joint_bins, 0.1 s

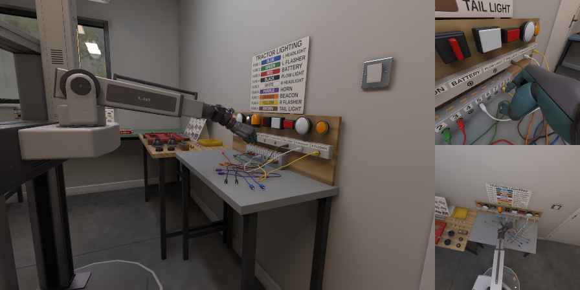R joints -19 81 83 -43 -40 107, 759 173 910, 53 35 -77, 61 -79 6, 10, tips 15 27 122, 15 68 123, 7 36 86, -8 31 78, -18 32 70. Torso joints 634. Base. Camera 334 -853 1074, 23 96 -17, 97 -23 2

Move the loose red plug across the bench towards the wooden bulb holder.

122 126 127 127 131 128 29 128 128 128 128 128 128 128 128 128 128 128 128 128 128 128 128 128 128 128
